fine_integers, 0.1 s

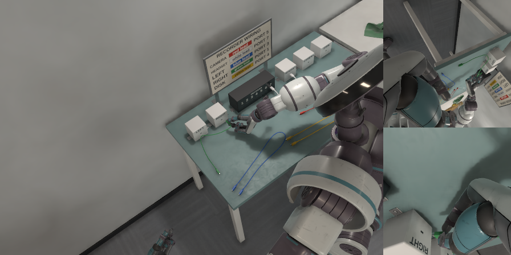R 635 -255 71, 97 17 -19, -23 22 -95, 0, tips 23 45 153, 24 70 155, 8 55 80. L 538 433 215, -4 -91 41, -3 41 91, 11, tips 21 -36 153, 23 -80 155, 9 -54 93. Base. Camera -31 666 1560, 45 -43 -79, -83 -52 -19
63475,-25456,7109,-12430,13522,-8109,0,2347,4459,15350,2433,6956,15530,846,5535,7962,53787,43285,21535,11468,-466,24,1108,2096,-3558,15345,2328,-8000,15507,882,-5413,9269,0,0,0

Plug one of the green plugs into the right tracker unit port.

64609,-25598,6113,-12236,13646,-8012,0,2358,5128,15154,2539,6170,15266,846,5535,7977,53786,43321,21529,11467,-464,24,1079,2133,-3611,15339,2324,-7996,15504,880,-5405,9244,1,12,-2
